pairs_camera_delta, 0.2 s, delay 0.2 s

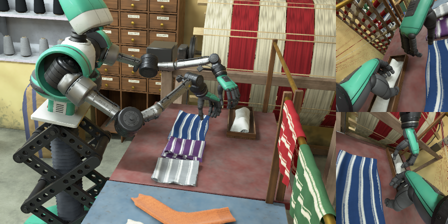R 170 15 1606, -1 92 39, 74 -26 62, 40, tips 15 19 124, 21 74 125, 4 74 125, -12 75 122, -27 77 110. L 270 -34 1704, 3 95 30, -50 -24 83, 40, tips 15 -19 124, 21 -74 125, 4 -74 125, -12 -75 122, -28 -77 109. Base. Camera 1513, 3 -92 -39

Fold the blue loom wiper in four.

R: position x=-46 y=-25 z=+66 rotation rx=+0.2 ry=-13.2 rz=-4.7 grip=-1 thumb thumb_x=+0 thumb_y=+0 thumb_z=+0 index index_x=+0 index_y=+0 index_z=+0 middle middle_x=+0 middle_y=+0 middle_z=+0 ring ring_x=+0 ring_y=+0 ring_z=+0 little little_x=+0 little_y=+0 little_z=+0 | L: position x=-33 y=-3 z=+21 rotation rx=-0.2 ry=+13.9 rz=+6.7 grip=+1 thumb thumb_x=+0 thumb_y=+0 thumb_z=+0 index index_x=+0 index_y=+0 index_z=+0 middle middle_x=+0 middle_y=+0 middle_z=+0 ring ring_x=+0 ring_y=+0 ring_z=+0 little little_x=+0 little_y=+0 little_z=+0 | base forward=+0 left=+0 turn_left=+0.0
